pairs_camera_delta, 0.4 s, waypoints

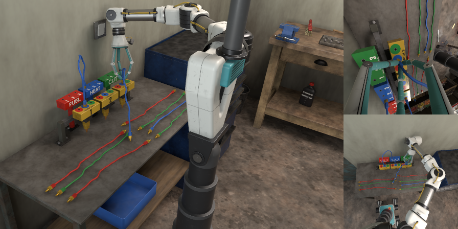R -243 -182 1657, 5 97 22, 34 19 -92, 7, tips 0 -13 196, 8 4 198, -7 4 198. Base. Camera 929, 8 -84 -53

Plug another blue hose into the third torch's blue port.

position x=-1 y=+10 z=+5 rotation rx=+0.0 ry=+0.0 rz=+0.0 grip=+40 thumb thumb_x=+0 thumb_y=+23 thumb_z=-9 index index_x=-44 index_y=-21 index_z=-28 middle middle_x=+44 middle_y=-19 middle_z=-28 | base forward=+0 left=+0 turn_left=+0.0
